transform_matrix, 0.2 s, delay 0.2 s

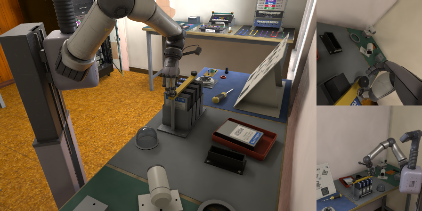R 399 -210 185, 0 0 -100, -48 -88 0, 40, tips 12 13 104, 20 66 105, 5 66 105, -8 34 55. Base. Camera 217 -936 554, 15 85 -50, 98 -19 -3
matrix: 0.877 -0.480 -0.002 0.399 -0.480 -0.877 0.003 -0.210 -0.003 -0.002 -1.000 0.185; gripper: 0.040; thumb: 0.012 0.013 0.104; index: 0.020 0.066 0.105; middle: 0.005 0.066 0.105; ring: -0.008 0.034 0.055
base: 0.000 0.000 0.000

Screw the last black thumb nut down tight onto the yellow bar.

matrix: 0.992 0.128 -0.006 0.410 0.128 -0.992 0.004 -0.195 -0.006 -0.005 -1.000 0.208; gripper: 0.024; thumb: 0.014 0.027 0.102; index: 0.020 0.059 0.104; middle: 0.005 0.058 0.104; ring: -0.008 0.034 0.054
